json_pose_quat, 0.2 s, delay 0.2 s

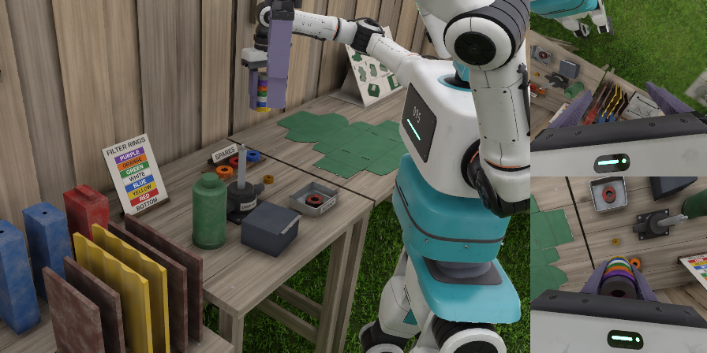R 453 -480 255, -1 2 -100, 85 53 0, 52. L 448 240 573, 0 0 -100, 0 100 0, 128. Base. Camera 477 962 822, -3 -87 -49, -100 0 6
{"right": {"position": [0.453, -0.480, 0.255], "rotation": [0.006, -0.483, -0.876, -0.005], "gripper": 0.052}, "left": {"position": [0.448, 0.240, 0.573], "rotation": [0.001, 0.000, 1.000, 0.000], "gripper": 0.128}, "base": [0.000, 0.000, 0.000]}

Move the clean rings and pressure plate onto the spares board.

{"right": {"position": [0.514, -0.532, 0.209], "rotation": [-0.004, -0.541, -0.841, -0.001], "gripper": 0.042}}
